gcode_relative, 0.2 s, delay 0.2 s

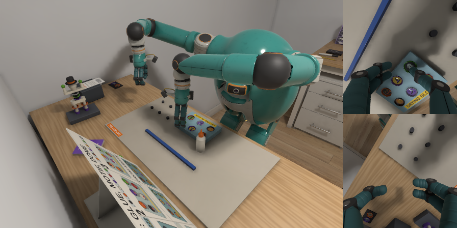R 425 -321 118, -1 0 -100, 76 65 -1, 47, tips 0 -33 129, 12 32 130, -12 32 130. L 446 -28 52, 12 9 -99, -81 -56 -15, 37, tips 0 29 147, 12 -25 146, -12 -25 146. Base. Camera 879 442 557, -51 -63 -59, -75 66 -5

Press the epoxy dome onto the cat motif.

T2 G91 G1 X-17.2 Y-0.7 Z-4.1 A0.0 B0.0 C0.0 S35.0
T2 M100 (thumb) 0.0 -1.0 -0.9
